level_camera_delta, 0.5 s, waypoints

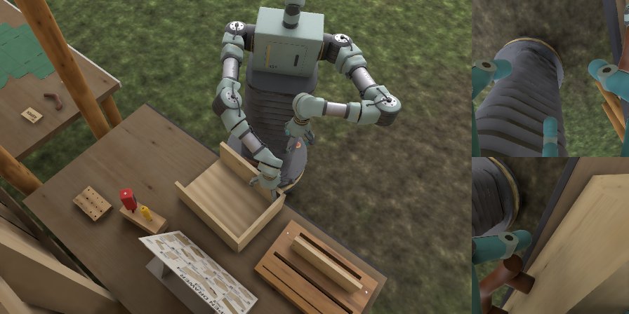R 170 1302 637, 9 99 9, -68 13 -72, 104, tips 0 -30 138, 62 40 148, -66 40 147. L 271 1178 791, -1 100 -1, -54 -1 -84, 90, tips 0 53 147, 46 -27 146, -46 -26 147. Base. Camera 2141, 2 86 52, 100 -2 0

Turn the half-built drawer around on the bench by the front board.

R500502500500500500522t500500501i524513489m495503499 L500500500500500500501t500500500i500500501m500500500 B500500500
